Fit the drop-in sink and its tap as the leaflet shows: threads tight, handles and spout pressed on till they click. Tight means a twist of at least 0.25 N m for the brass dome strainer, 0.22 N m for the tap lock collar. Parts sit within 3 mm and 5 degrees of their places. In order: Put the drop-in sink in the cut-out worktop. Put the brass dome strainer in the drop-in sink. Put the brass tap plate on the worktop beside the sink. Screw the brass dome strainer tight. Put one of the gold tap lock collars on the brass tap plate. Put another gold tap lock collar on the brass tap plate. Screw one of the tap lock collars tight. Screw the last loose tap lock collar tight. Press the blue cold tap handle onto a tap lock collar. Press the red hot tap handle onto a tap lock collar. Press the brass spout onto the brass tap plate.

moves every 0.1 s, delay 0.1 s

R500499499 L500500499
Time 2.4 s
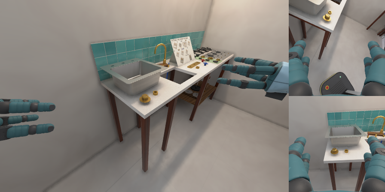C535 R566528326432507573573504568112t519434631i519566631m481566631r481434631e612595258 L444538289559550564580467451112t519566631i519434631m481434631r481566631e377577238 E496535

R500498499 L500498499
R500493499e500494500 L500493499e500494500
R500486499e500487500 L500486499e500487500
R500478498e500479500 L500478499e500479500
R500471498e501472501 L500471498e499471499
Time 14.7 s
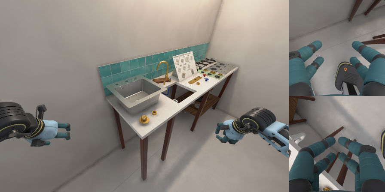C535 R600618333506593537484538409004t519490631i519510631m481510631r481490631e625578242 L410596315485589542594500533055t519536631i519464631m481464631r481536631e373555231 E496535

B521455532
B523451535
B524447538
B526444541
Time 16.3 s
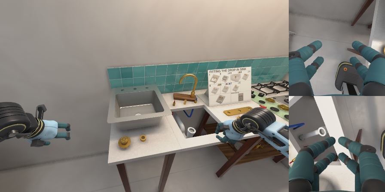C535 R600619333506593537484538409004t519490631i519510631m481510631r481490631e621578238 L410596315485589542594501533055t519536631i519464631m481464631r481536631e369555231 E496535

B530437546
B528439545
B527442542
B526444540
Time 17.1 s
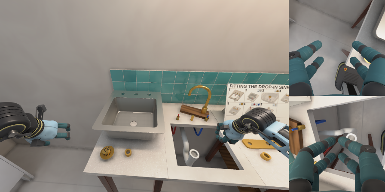C535 R600619332506593537484538409004t519490631i519510631m481510631r481490631e622578239 L410596315485589542594501533055t519536631i519464631m481464631r481536631e370555231 E496535

B516465525
B514469522
B511474519
B509479515
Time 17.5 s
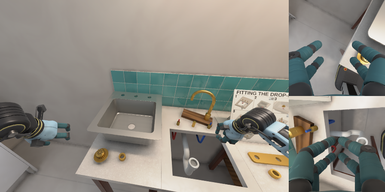C535 R600619332506593537484538409004t519490631i519510631m481510631r481490631e623578240 L410596315485589542594501533055t519536631i519464631m481464631r481536631e371555230 E496535

B506485511
B504491507
hold
hold
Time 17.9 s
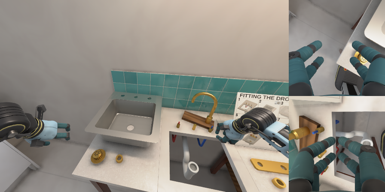C535 R600619332506593537484538409004t519490631i519510631m481510631r481490631e623578241 L410596314485589542594501533055t519536631i519464631m481464631r481536631e372555230 E496535

hold
hold
hold
hold
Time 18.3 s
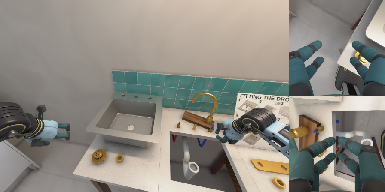C535 R600618333506593537484538409004t519490631i519510631m481510631r481490631e624578241 L410596315485589542594500533055t519536631i519464631m481464631r481536631e373555231 E496535

E493501
E471503
E438507
E407511
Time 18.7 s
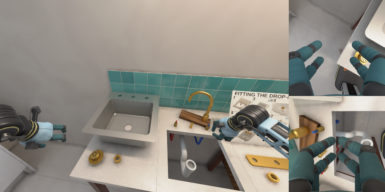C535 R589618342503593538493538408004t519490631i519510631m481510631r481490631e622578253 L402596306481589540591500542055t519536631i519464631m481464631r481536631e373555218 E491536

E389513
E391513
E413510
E447506
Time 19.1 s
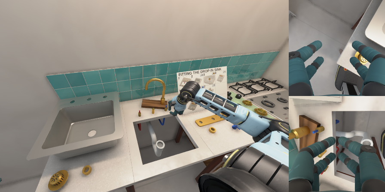C538 R531617369486593535533538413004t519490631i519510631m481510631r481490631e599576303 L378595256465589528564501577055t519536631i519464631m481464631r481536631e389554165 E466539

hold
hold
hold
hold
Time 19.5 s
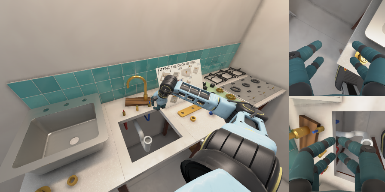C539 R519617371483593534541538417004t519490631i519510631m481510631r481490631e592576312 L376595246463589525557501582055t519536631i519464631m481464631r481536631e395554155 E460539

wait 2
R504497510501500500500
R507495522502500501500
R511492539503500501500
R514492549503500502500
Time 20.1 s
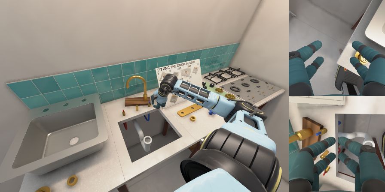C539 R520616377483592535541539417004t519490631i519510631m481510631r481490631e591574313 L376595245463589525557500582055t519536631i519464631m481464631r481536631e395554155 E460539

R511499548504501501500
R507510540503501501500
R501520528
R498525519
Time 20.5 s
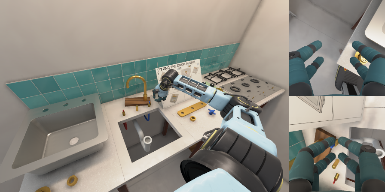C539 R523618391482591537540541418004t519490631i519510631m481510631r481490631e588573317 L376595245463589525557501582055t519536631i519464631m481464631r481536631e395554155 E460539

R499522513
R503517509
R507509507
R510504505
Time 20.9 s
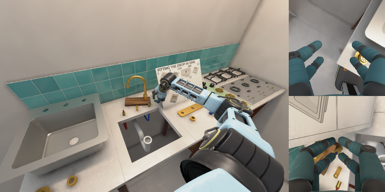C539 R523623395482591538539542418004t519490631i519510631m481510631r481490631e585577318 L376595245463589525557501582055t519536631i519464631m481464631r481536631e395554155 E460539

R512501505
R513500505
R513500506
R512498505t500500501
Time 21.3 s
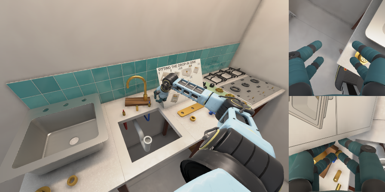C539 R527624397482591538540542418004t519490631i519510631m481510631r481490631e586576318 L376595245463589525557500582055t519536631i519464631m481464631r481536631e395554155 E460539

R505494499
R497487492
R494475484
R496464478e512480496
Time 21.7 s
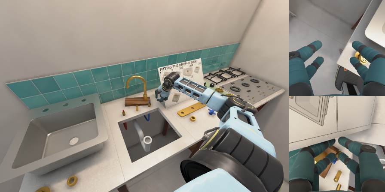C539 R527621396482591538539542418004t519490632i519510631m481510631r481490631e587573317 L376594245463589525557501582055t519536631i519464631m481464631r481536631e395554155 E460539

R498463477e512481495
R500467480e510488494
R501478487e506494496
hold
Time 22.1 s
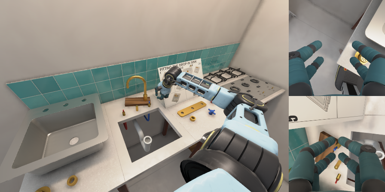C539 R526611390482591538539542418004t519490632i519510631m481510631r481490631e591569316 L376595245463589525557501582055t519536631i519464631m481464631r481536631e395554155 E460539

R501495497
hold
hold
hold
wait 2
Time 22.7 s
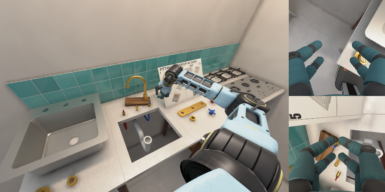C539 R526609389482591538539542418004t519490632i519510631m481510631r481490631e591568315 L376594245463589525557501582055t519536631i519464631m481464631r481536631e395554155 E460539

R500500498
hold
hold
R500499498
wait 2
R490506498500499500500
R480514497499499500500
R467524495498500499500
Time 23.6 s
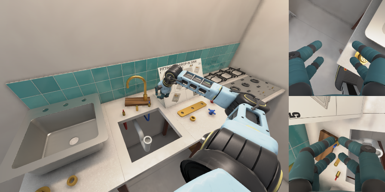C539 R526610389482591538540542418004t519490632i519510631m481510631r481490631e591568316 L376594245463589525557501582055t519536631i519464631m481464631r481536631e395554155 E460539

R456531494498500499500
R446535493497499499500
R442537493
R451537495498499499500
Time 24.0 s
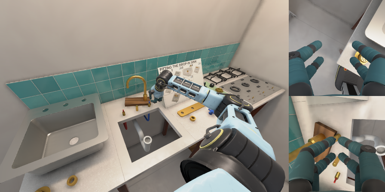C539 R514619388483592535540539417004t519490632i519510631m481510631r481490631e583576320 L376594245463589525557501582055t519536631i519464631m481464631r481536631e395554155 E460539

R465536498
R479535502
R489532505
R494527507
